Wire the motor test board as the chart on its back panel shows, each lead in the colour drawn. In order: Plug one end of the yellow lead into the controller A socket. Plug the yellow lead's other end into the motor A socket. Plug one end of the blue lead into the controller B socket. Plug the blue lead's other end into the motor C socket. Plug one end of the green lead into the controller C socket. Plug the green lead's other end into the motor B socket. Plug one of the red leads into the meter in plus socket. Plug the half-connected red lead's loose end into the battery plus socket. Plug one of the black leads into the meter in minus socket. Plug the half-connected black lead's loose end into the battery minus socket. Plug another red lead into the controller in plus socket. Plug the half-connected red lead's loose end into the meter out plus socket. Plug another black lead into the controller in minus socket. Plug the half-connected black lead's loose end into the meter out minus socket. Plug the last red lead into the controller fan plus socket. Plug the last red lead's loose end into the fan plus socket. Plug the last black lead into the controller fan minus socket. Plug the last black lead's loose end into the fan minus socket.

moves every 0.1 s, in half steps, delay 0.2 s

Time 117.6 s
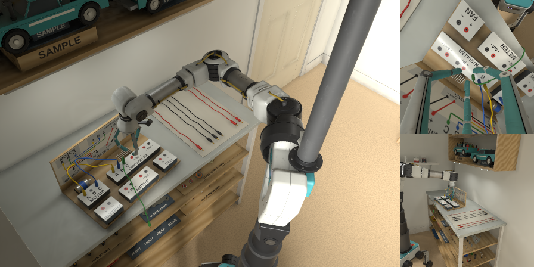C547 R446796501497600506447503415034t500477699i520512699m480512699e529713539

R571488419508546508500m499500501e508502504
R573490419506546506500
R573490421506546508500
R571488421506546508500
R567492419508546508500
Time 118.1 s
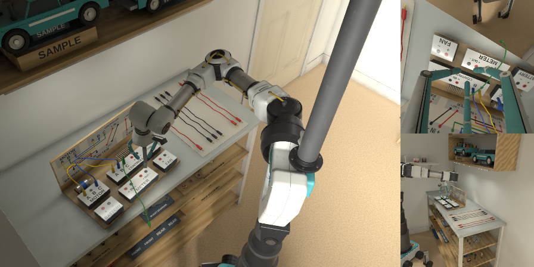C547 R461794484494599513422503438035t500476700i521512700m479512700e530714539

R561498416508546508500
R553508414506546508500
R543514412506546512500
R534524409506544512500e444538448
R526530407505544514500e438542438
